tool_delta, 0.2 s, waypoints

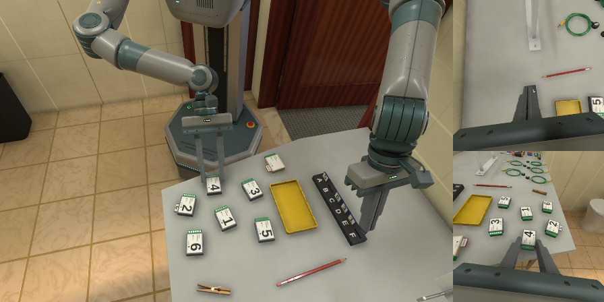R -32 635 418, 10 70 -71, -99 0 -13, 39. L 317 581 260, 8 95 -30, -96 -1 -28, 1. Camera 654, 1 78 62, 100 -1 0

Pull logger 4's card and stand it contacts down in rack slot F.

R500501500500500500487 L494499511501499500499
